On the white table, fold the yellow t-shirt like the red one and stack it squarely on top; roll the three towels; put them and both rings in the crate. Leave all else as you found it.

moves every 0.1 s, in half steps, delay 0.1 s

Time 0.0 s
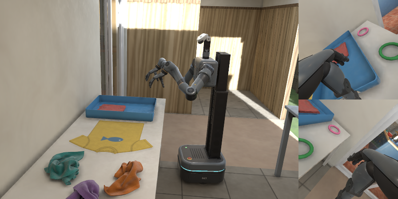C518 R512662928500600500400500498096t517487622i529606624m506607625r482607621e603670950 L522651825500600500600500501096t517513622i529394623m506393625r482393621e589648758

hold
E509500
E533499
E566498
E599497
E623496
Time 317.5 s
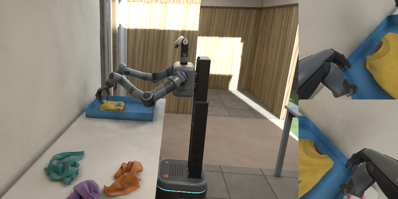C518 R418662835500600500401500488049t517514623i526579625m506580625r484580621e519644876 L412662758499600500595500470049t517486624i527421625m506420625r484420621e502644696

R562456536500504500500t500497500i500503500m500503500r500503500 L549454449500498500500t500504500i500497500m500497500r500497500
R560456536e536488543 L549454449500496500500t500502500
R560456536500502498500t500496500i500504500m500504500r500503500e536486541 L549456447500496498500t500504500i500497500m500497500r500496500
R556458535500502498500 L546460451
R536474523500502498500i500502500m500502500r500502500 L529474469500498498500i500498500m500498500r500498500
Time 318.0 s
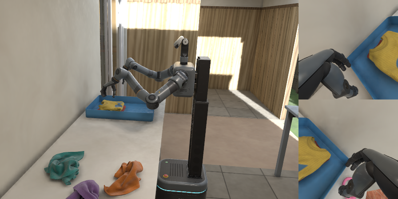C518 R435650845499600500400499490056t516510623i527583625m506583625r484583621e530643887 L426650744499600500596501473057t516490624i527417625m506417625r484417621e510643684

L511490489
hold
hold
hold
hold
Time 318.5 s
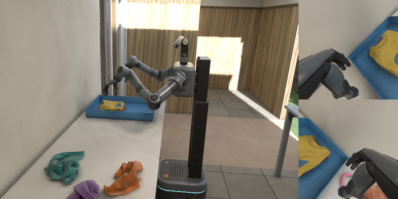C518 R439647848500600500400500491060t516508623i527585625m506585625r484585621e533642890 L429647740500600500597500474060t516492624i527415625m506415624r484415621e513642681

R502498500 L502498500
R502498498 L502498500
L500498500
hold
hold
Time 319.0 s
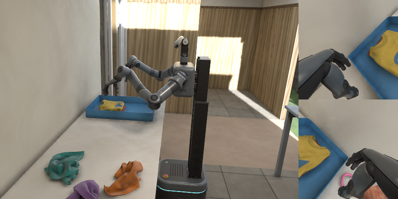C518 R439647847500600500400500491060t516508623i527585625m506585625r484585621e533642890 L430647740500600500597500474060t516492624i527415625m506415624r484415621e513642681

hold
R536490503t501503500i500499500m500499500r500498500 L535490491t501498500i500501500m500501500r500502500
R573480503t501508500i500496500m500498500r500496500 L572480479t501492500i500505500m500502500r500504500
R593474503t500503500m500496500 L590474473t500496500i500503500m500504500
R595474501t500509500i500496500r500496500 L592474473t500491500i500505500r500504500
R589478502t500501500i500498500r500498500 L586476474t500499500i500502500r500502500
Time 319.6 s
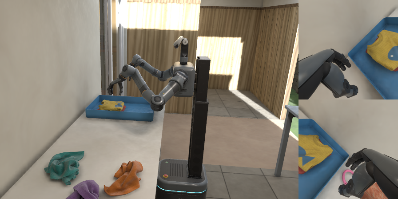C518 R451644848499600500400499491053t517513623i527582625m506583625r484582621e540643894 L442643737499600500597501474053t517487624i527419625m506417625r484418621e519643675

R583480504t500504500i500497500m500499500r500497500 L578480476t500496500i500503500m500501500r500503500
R560486502t501511498i499492499m500495499 L557486483t501488498i499508499m500505499
R536490501t500499500i500499500m500499500r500498500 L535490489t500501500i500501500m500501500r500502500
R522494502t500506500i500496500m500497500 L522494494t500503500i500499500m500502500
R518496502t499494501i500502500m500499500 L520496494
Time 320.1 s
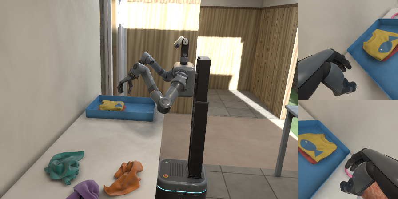C518 R470639848499600500400499492038t517522623i526575624m506579624r485578621e550645897 L459639732499600500597501474038t517478623i526425624m506422624r485421621e530645669

R520496500i500501500 L520494494
R522494500 L522494494
R520492502502500502500e482548464 L517490492500500502500e492550539
R520492502502500500500e451598408 L518492494e466606606
R514500499e451584410 L512498499500500498500e464590608
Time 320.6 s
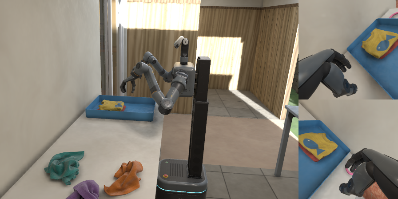C518 R475637849499600500400499492044t516517624i526577625m506578624r485578621e551649895 L465637730499600500597501474045t517484624i526422625m506422624r485422621e532649671

Re476536454 Le481538556
R502500500500500498500 L502500500
R504498500
hold
hold
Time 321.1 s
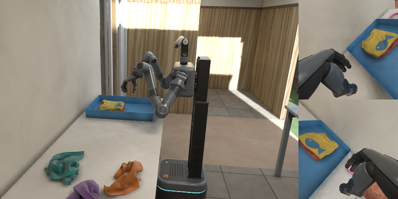C518 R477637849500600500400500492045t516516624i526577625m506578624r485578621e545660883 L466637729500600500597500474045t517484624i526422625m506422624r485422621e527661685

hold
R496502500 L500502502
hold
hold
hold
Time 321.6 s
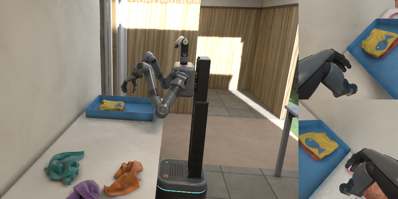C518 R477637849500600500400500492045t516516624i526577625m506578624r485578621e545660883 L466637730500600500597500474045t517484624i526422625m506422624r485422621e527661685

B500500501
B500500504
B500500510
B500500517
B500500524
B500500530
